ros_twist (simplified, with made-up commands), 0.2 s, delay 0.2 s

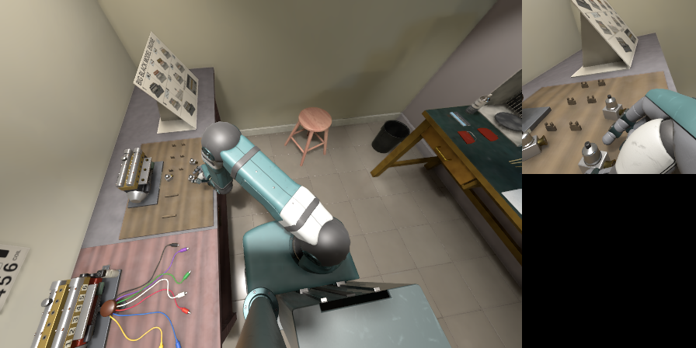R 499 430 913, 9 81 -58, 99 -12 -1, 20, tips 15 22 125, 15 72 126, 6 43 74. Base. Head -9 60. Camera 6 163 1709, 49 -8 -87, -16 -99 0

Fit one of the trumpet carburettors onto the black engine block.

twist: {linear: {x: 0.002, y: 0.000, z: -0.007}, angular: {x: 0.00, y: 0.00, z: 0.00}}
gripper: {position: 0.021}
thumb: {thumb_x: 0.000, thumb_y: 0.000, thumb_z: 0.000}
index: {index_x: 0.000, index_y: 0.000, index_z: 0.000}
middle: {middle_x: 0.000, middle_y: 0.000, middle_z: 0.000}
cmd_vel: {linear: {x: 0.000, y: 0.000}, angular: {z: 0.00}}
head: {pan: 0.00, tilt: 0.00}
